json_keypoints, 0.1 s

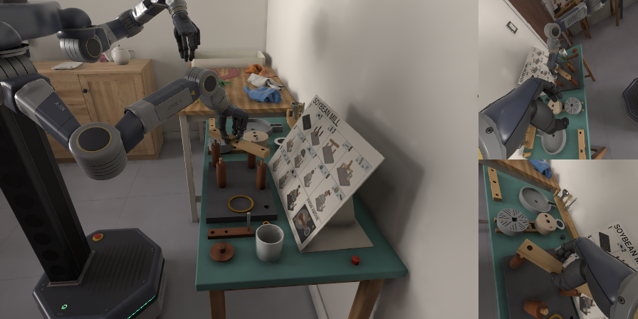R 590 -71 897, 3 -2 -100, 71 70 1, 23, tips 16 28 124, 24 66 125, 6 66 125, -10 43 56, -22 42 51. L 439 209 1098, 0 0 -100, -45 89 0, 43, tips 15 -18 124, 24 -75 125, 6 -76 125, -10 -40 66, -22 -39 60. Base. Camera 558 -886 1301, 6 86 -51, 100 -7 -1
{"right": {"points": [586.1, -68.9, 1017.4, 574.7, -86.4, 897.3, 605.0, -56.4, 897.6], "thumb": [15.6, 28.4, 123.6], "index": [24.1, 66.0, 124.8], "middle": [6.0, 66.2, 124.7], "ring": [-10.5, 42.9, 55.7], "little": [-22.0, 41.6, 51.0]}, "left": {"points": [439.0, 209.3, 1218.1, 424.9, 237.0, 1098.0, 453.4, 180.7, 1098.2], "thumb": [14.9, -17.6, 124.5], "index": [23.9, -75.4, 125.2], "middle": [6.3, -76.0, 125.0], "ring": [-10.1, -40.4, 66.0], "little": [-21.6, -39.0, 59.8]}, "base": [0.0, 0.0, 0.000]}

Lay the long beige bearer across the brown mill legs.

{"right": {"points": [586.2, -70.1, 1014.7, 580.0, -82.5, 894.7, 599.9, -62.8, 894.9], "thumb": [17.0, 47.4, 117.7], "index": [22.6, 55.6, 121.9], "middle": [5.6, 56.4, 120.8], "ring": [-10.7, 43.3, 55.5], "little": [-21.6, 41.5, 50.9]}, "left": {"points": [439.1, 209.4, 1218.1, 424.9, 237.1, 1098.0, 453.4, 180.8, 1098.2], "thumb": [15.0, -17.6, 124.5], "ring": [-10.1, -40.1, 66.3], "little": [-21.2, -39.0, 59.1]}, "base": [0.2, 0.1, 0.000]}
